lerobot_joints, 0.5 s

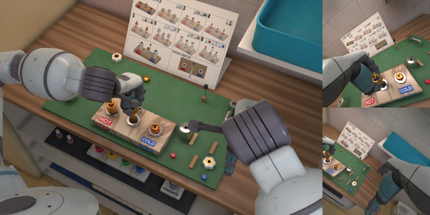R joints 145 47 -70 119 90 -88 48, 627 -79 364, 0 0 -100, 90 44 0, 119, tips 21 -14 152, 30 130 154, 6 130 155. L joints 114 70 -61 138 62 -104 86, 595 300 152, 1 -1 -100, -89 -45 0, 26, tips 21 -33 153, 34 -79 155, 8 -81 155. Torso joints 275. Base. Camera 236 -276 1043, 38 46 -80, 76 -65 -1
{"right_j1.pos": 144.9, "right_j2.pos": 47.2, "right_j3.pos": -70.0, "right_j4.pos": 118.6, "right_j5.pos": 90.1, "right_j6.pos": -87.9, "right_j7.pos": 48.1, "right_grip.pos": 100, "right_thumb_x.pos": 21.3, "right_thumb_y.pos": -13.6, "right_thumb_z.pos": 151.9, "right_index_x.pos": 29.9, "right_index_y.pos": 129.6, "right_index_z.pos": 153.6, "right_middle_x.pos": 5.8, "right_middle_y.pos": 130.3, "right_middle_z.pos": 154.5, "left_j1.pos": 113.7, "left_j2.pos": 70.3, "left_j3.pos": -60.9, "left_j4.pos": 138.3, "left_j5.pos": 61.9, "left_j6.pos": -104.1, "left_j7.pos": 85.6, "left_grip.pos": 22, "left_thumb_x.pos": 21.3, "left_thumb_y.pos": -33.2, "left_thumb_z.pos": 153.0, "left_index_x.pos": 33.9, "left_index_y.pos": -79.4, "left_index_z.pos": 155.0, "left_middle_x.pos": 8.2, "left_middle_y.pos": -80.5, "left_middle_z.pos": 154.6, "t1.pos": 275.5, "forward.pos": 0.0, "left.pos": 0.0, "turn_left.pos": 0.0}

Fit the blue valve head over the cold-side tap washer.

{"right_j1.pos": 145.0, "right_j2.pos": 47.2, "right_j3.pos": -70.0, "right_j4.pos": 118.7, "right_j5.pos": 90.2, "right_j6.pos": -87.9, "right_j7.pos": 48.2, "right_grip.pos": 100, "right_thumb_x.pos": 21.2, "right_thumb_y.pos": -13.5, "right_thumb_z.pos": 151.9, "right_index_x.pos": 30.0, "right_index_y.pos": 129.5, "right_index_z.pos": 153.6, "right_middle_x.pos": 5.7, "right_middle_y.pos": 130.2, "right_middle_z.pos": 154.5, "left_j1.pos": 122.3, "left_j2.pos": 57.8, "left_j3.pos": -78.2, "left_j4.pos": 133.5, "left_j5.pos": 58.2, "left_j6.pos": -110.6, "left_j7.pos": 105.9, "left_grip.pos": 10, "left_thumb_x.pos": 23.3, "left_thumb_y.pos": -54.3, "left_thumb_z.pos": 147.0, "left_index_x.pos": 32.1, "left_index_y.pos": -67.5, "left_index_z.pos": 151.6, "left_middle_x.pos": 8.0, "left_middle_y.pos": -70.8, "left_middle_z.pos": 151.2, "t1.pos": 275.1, "forward.pos": -0.1, "left.pos": 0.0, "turn_left.pos": 0.0}
